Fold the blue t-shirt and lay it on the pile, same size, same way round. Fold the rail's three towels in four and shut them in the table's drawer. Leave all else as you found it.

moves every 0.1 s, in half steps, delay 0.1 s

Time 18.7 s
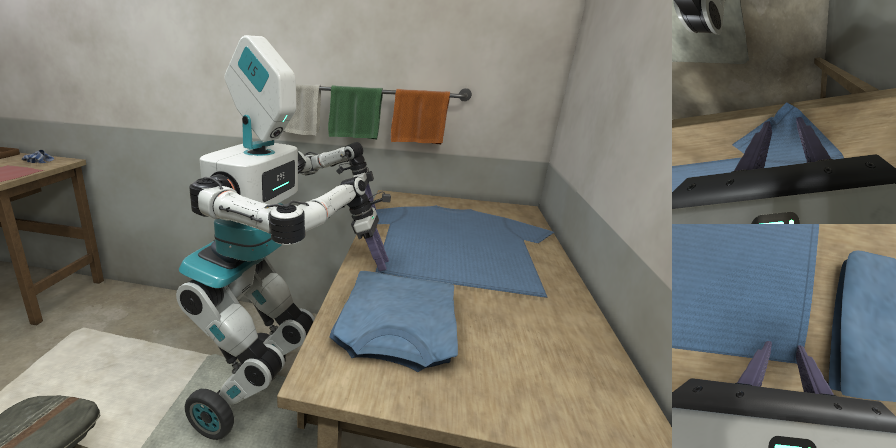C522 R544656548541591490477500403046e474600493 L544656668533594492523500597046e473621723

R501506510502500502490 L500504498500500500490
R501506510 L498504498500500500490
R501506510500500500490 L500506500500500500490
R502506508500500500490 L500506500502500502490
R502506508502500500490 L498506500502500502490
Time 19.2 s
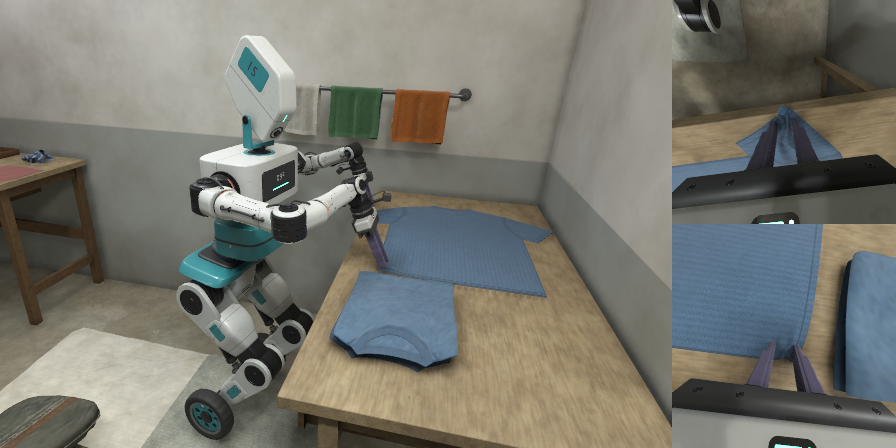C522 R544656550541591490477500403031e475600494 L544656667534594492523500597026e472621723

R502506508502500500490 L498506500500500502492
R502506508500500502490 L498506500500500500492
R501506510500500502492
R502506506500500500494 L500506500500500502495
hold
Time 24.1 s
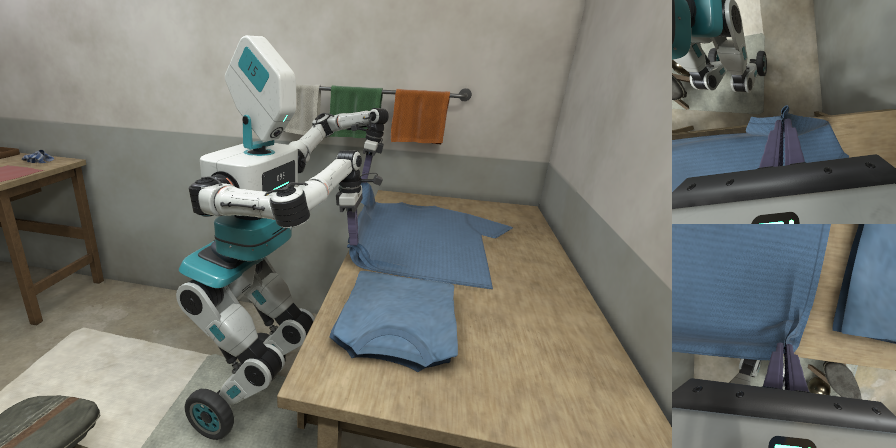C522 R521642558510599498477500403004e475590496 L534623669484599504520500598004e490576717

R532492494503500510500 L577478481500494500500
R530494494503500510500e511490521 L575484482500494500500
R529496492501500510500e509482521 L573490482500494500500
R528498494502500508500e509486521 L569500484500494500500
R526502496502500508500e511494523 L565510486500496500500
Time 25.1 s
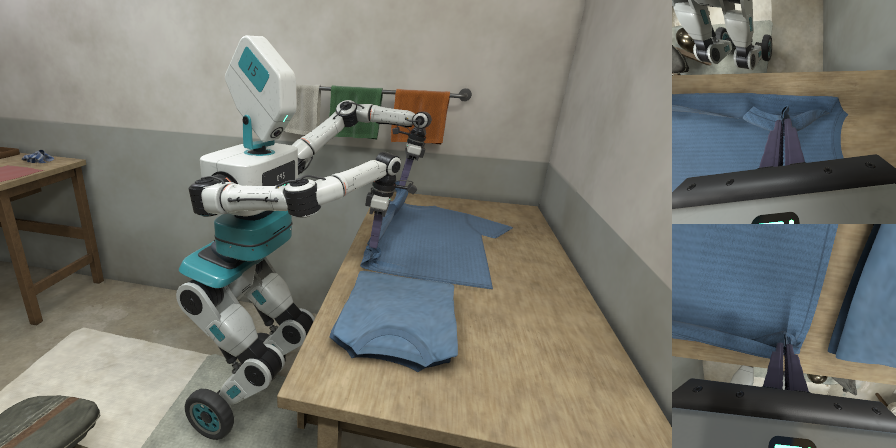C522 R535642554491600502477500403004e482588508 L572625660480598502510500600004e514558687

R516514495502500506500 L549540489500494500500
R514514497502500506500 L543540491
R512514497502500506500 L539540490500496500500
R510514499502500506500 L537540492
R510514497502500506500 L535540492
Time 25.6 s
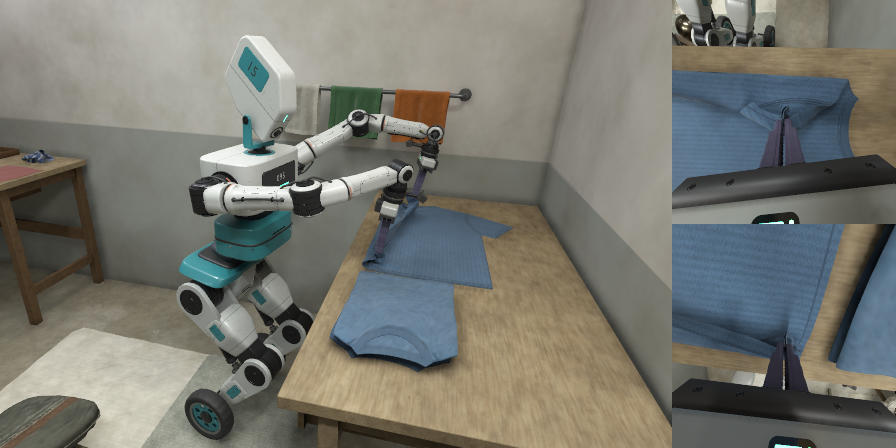C522 R539646553484599504477500403004e485590515 L584636657478598501505500600004e525565675

R508514496502500506500 L530542494500498498500
R508514498500500506500 L528544494500496498500
R506516498500500506500 L524546495500496500500
R502516500502500506500 L520548495500496500500
R502510500 L514532497500498498500
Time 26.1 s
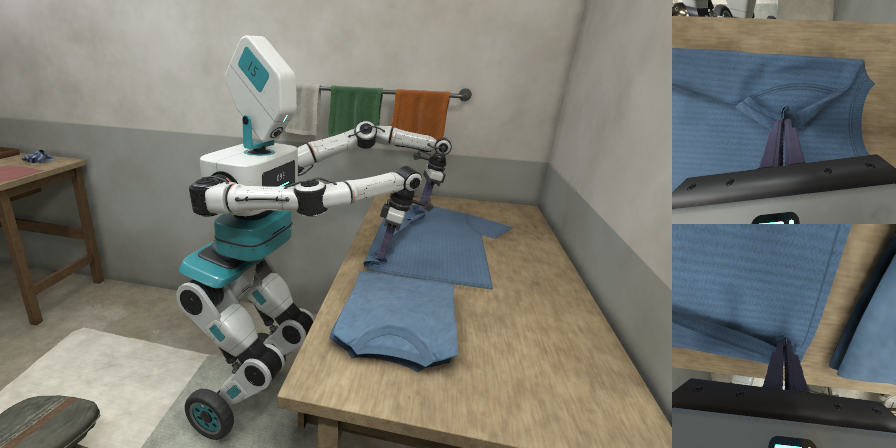C522 R541650553477597505477500403004e487592521 L592648655478598501503500600004e532575667

L506512498
R500500500 L500500500
hold
hold
hold
R498500496500500502511 L500500500500500500511
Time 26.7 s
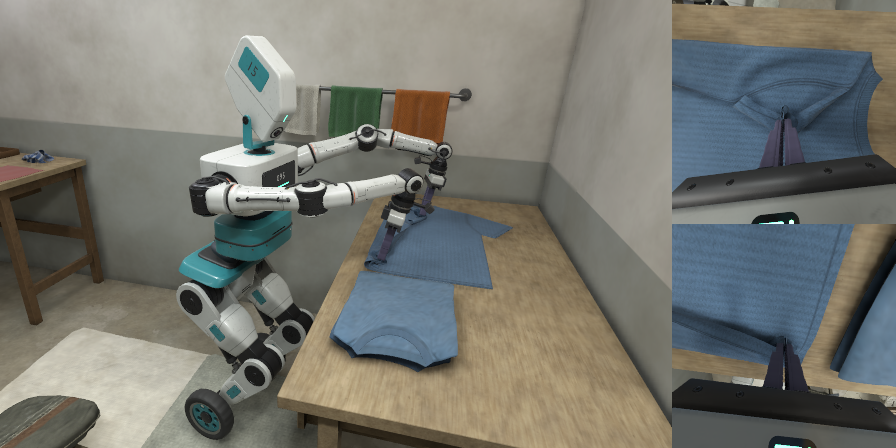C522 R542651553477597506477500403004e487593523 L593651655479598501503500600004e533578666

R498500492500500502526 L500500500500500500526
R498500492
R499500490500500500539 L500500500500500500539
R501498490500500498500 L502498500500500498500
R501496488500500496514 L504494500500500496514
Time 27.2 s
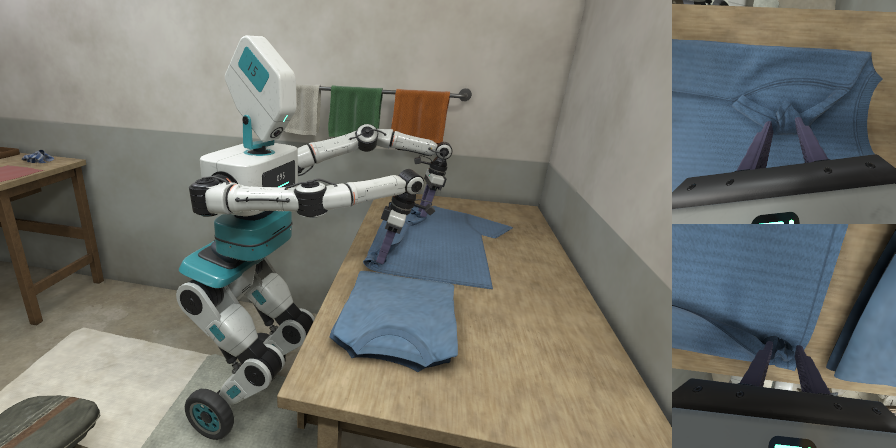C522 R541651551476597506477500403043e487593522 L593651655480598501503500600043e533578666

R503490488498500496500 L504490498500500496500
R507488488498500494500 L504488498500500494500
R508486492497500490500 L506486500501500490500
R508482492497500484500 L508480500499498486500
R512476493497500482500 L508476496499500484500
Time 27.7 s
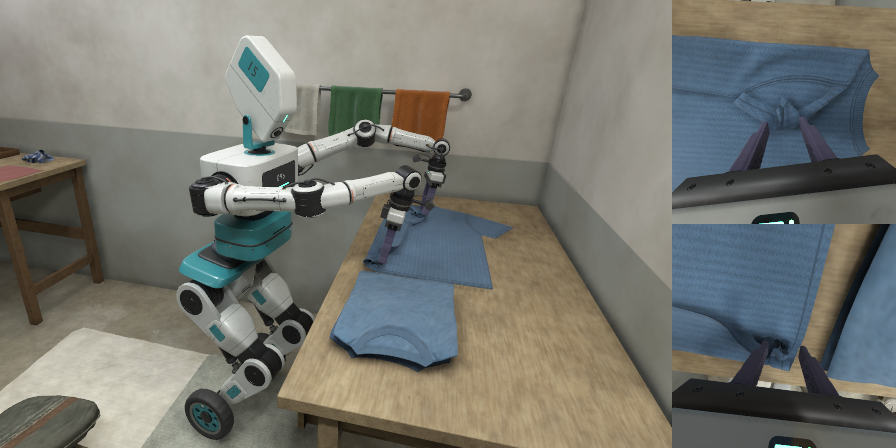C522 R543648548483598504477500403056e486591517 L595648655486599501503499600056e531574668

R515470491495500482500 L508470496499500484500
R518466493495500482500 L508466496499500484500
R518462493495500482500 L510462499499500482500
R520458493495500482500 L512458497499500482500e478480527
R520458495497500482500 L512458497499500484500e482490527
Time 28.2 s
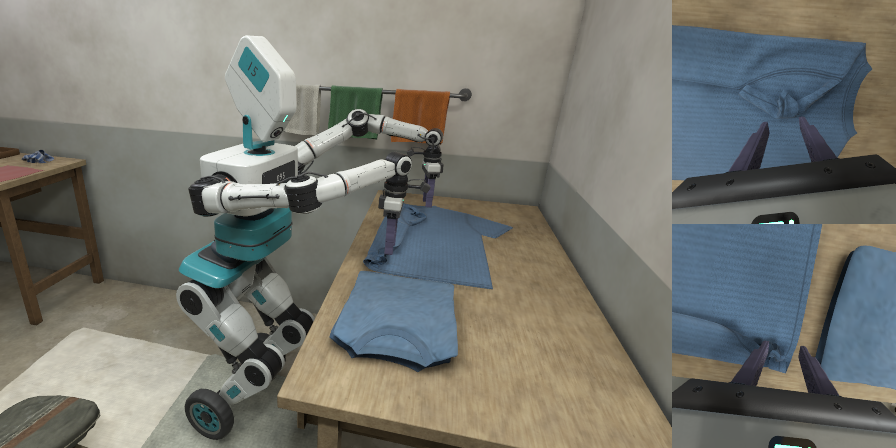C522 R547639546501600499477500403056e483586510 L597639654503600500502500600056e525565676

R514474497 L508474498
hold
R502500500500500500500 L500500500
hold
hold
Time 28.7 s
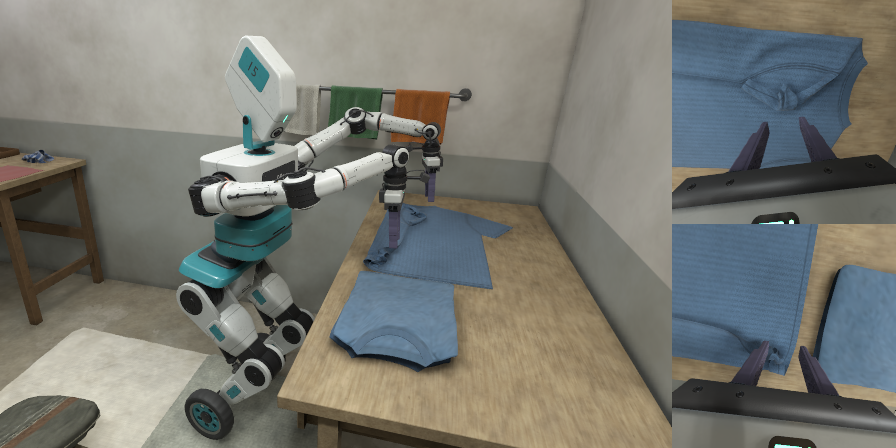C522 R550634545508600499477500403056e481583509 L599634654508600500502500600056e522564679

hold
B504500500
B516500500
B532500500
B544500500
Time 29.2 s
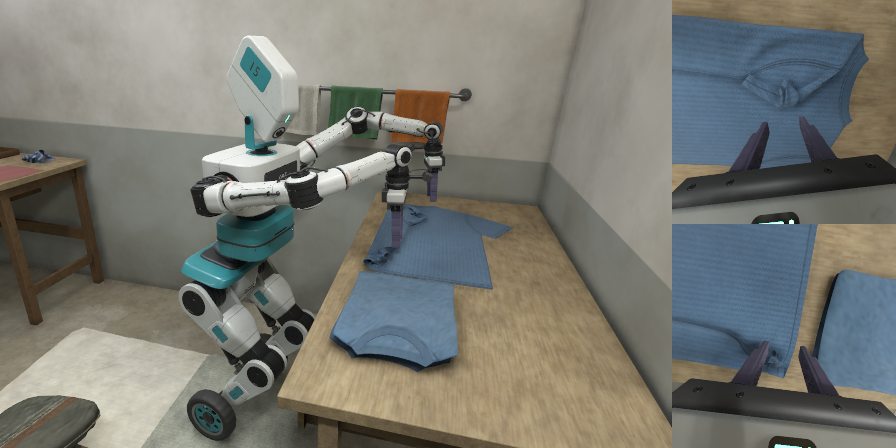C522 R556634543508600498477500403056e488583506 L604634651509600500502500600056e528564677

R502504498 B547500500
B540500500
B527500500
L498498500500500498500
hold
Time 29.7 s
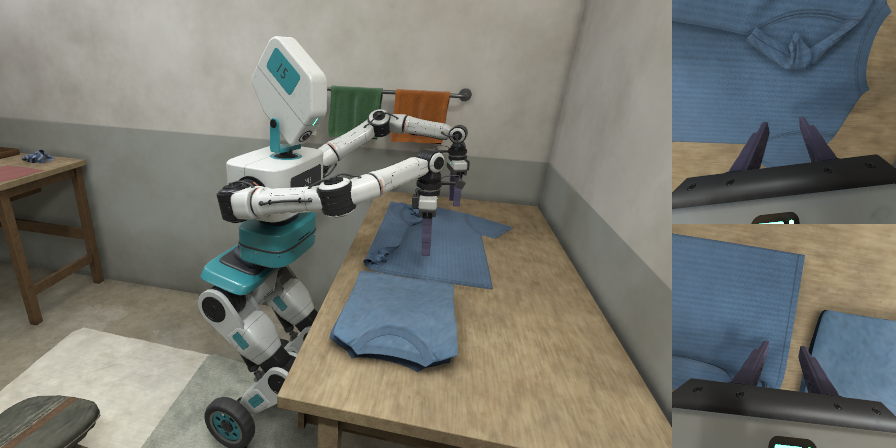C522 R573635535507600499477500403056e504583499 L622635644508600500502500600056e545564669

hold
hold
hold
hold
hold
R500506500 L500506500
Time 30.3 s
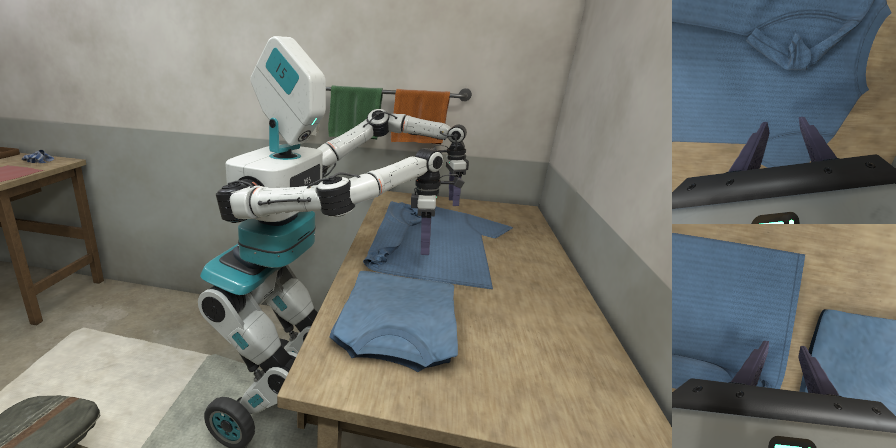C522 R572634536508600499477500403056e503583499 L621634644509600500502500600056e544563670

R500520500e500518500 L500520500e500518500
R500536500e500536500 L500536500e500536500
R500544500e500544500 L500546500e500544500
R500544500e500544500 L500544500e500542500
R500538500e500540502 L500536500e500540500
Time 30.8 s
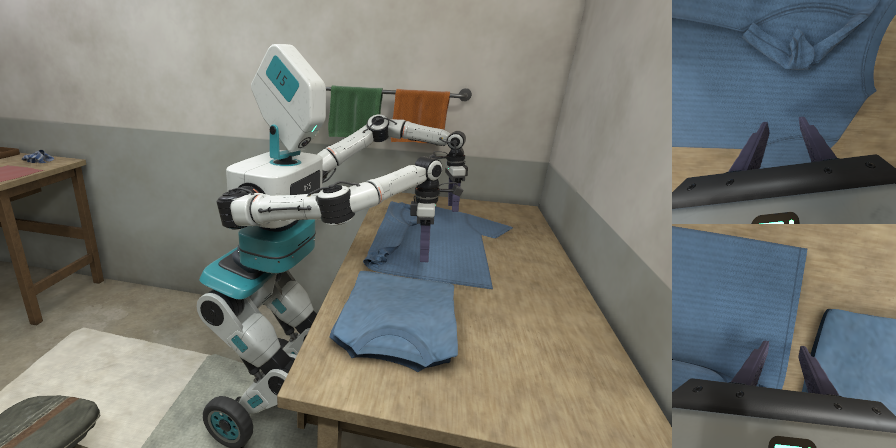C522 R572642535508600499477500403056e503590499 L621641644509600500502500600056e544570670

R500522500e500526502 L500522500e500530500
R500506500
hold
hold
hold
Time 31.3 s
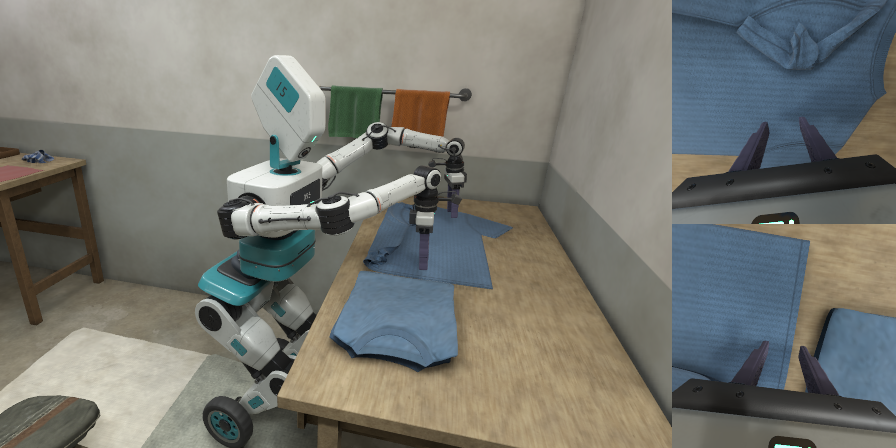C522 R572647535508600499477500403056e503595499 L621646644509600500502500600056e544576670

hold
R514502499498500496500 L516502499500500494500
R528502496497500490497 L532502496499500488497
R536502494497500486500 L542502497499502484500
R541500490497500484500 L548502495499502480500
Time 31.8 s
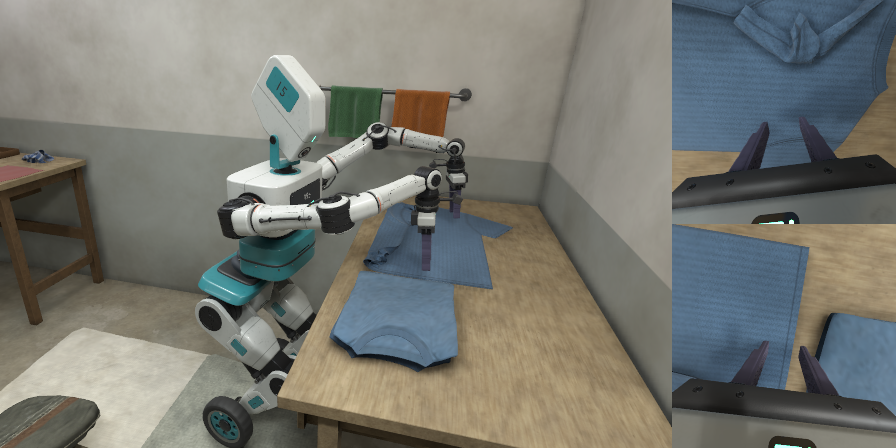C522 R575647535511599497477500403056e504595500 L624647644513599500502500600056e545576669

R547502491497500482500 L555502493499502478500
R553502491495500482497 L558502495499502476497
R555502491495500480500 L560500494498502474500
R557500491495500478500 L562500494498500474500
R557500487495500478500 L566500494498500472500
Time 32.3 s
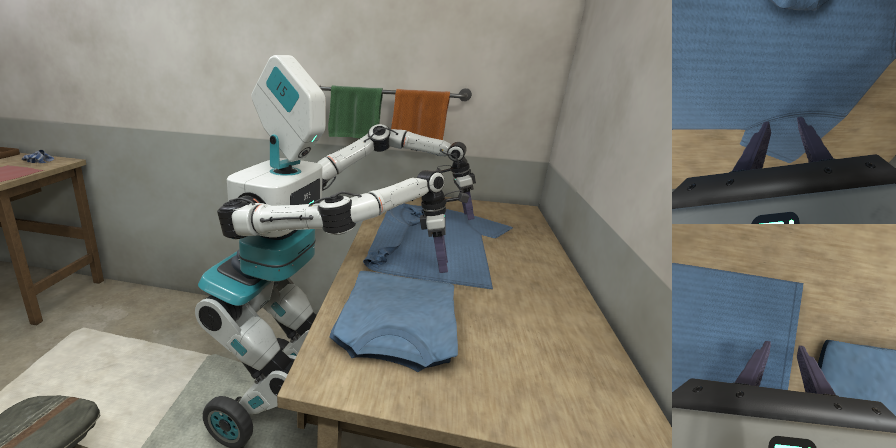C522 R588648533527596494477500403050e505596501 L639647642533594498504500600050e546578668

R559502489493500478496 L568502494500502472496
R559502489493500478500 L566502494500502474500
R557500491495500478500 L564498494498502474500
R553500489495500480500 L560498494498502474500
R551500489495500480497 L558498495500502474497
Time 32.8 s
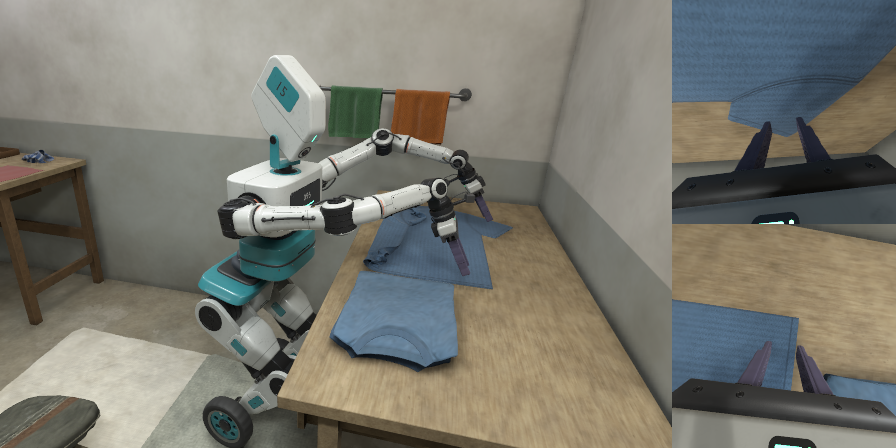C522 R604648530546588489477500403046e506598504 L657648640556583496506500600046e549582666

R549500491495500482500 L554500495499502476500
R545500493497500484500 L548500495499502478500
R536500494497500486500 L542500497499500482500
R528500494497500488500 L534498496499500486500
R516498499498500492500 L520498497
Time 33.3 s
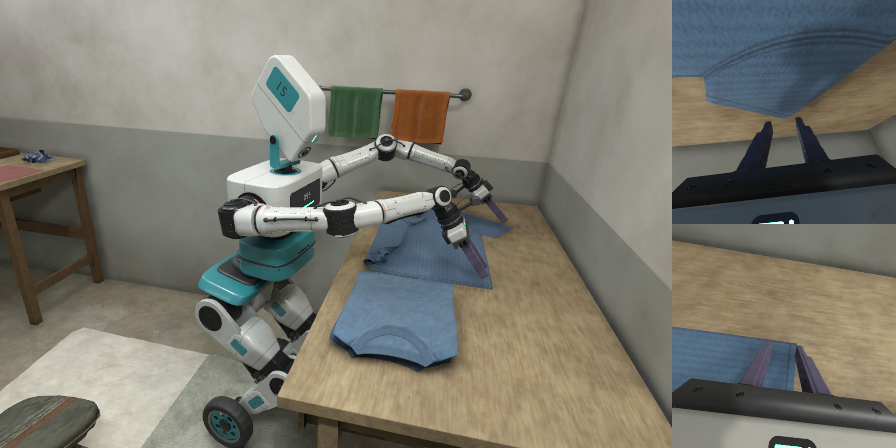C522 R616648527560579486477500403043e507601507 L672648639571570495507500600043e552586662

R506498500 L506500500500500496500
hold
hold
hold
hold
L500500502
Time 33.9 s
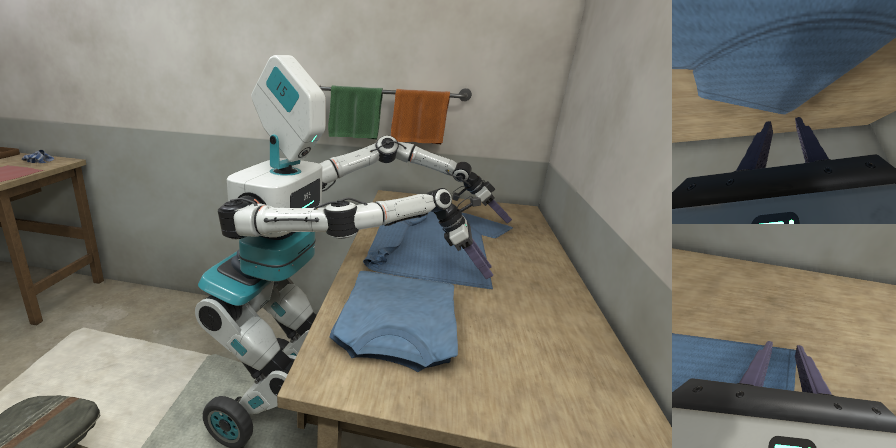C522 R619648527562577485477500403043e508601507 L674647639574567495507500600043e553587661

hold
hold
hold
R502510498 L500510500
R506520498 L500520498
R508528498 L500528496
